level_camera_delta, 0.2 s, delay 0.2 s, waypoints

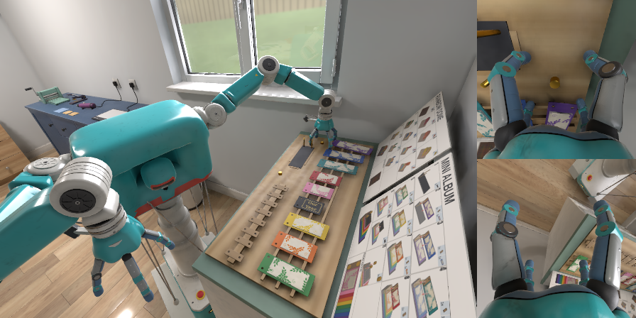R -258 403 254, -1 100 0, 80 1 60, 126, tips 0 -73 123, 72 0 123, 0 72 123, -72 0 123. L 337 590 956, -1 100 2, -20 -2 98, 112, tips 0 58 123, 56 0 123, 0 -68 120, -62 0 122. Base. Camera 611, -7 56 83, 99 13 0

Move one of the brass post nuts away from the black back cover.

R500500500500500499500 L500500498499499500508t500508500i522500497m500499503r496500501 B499500500
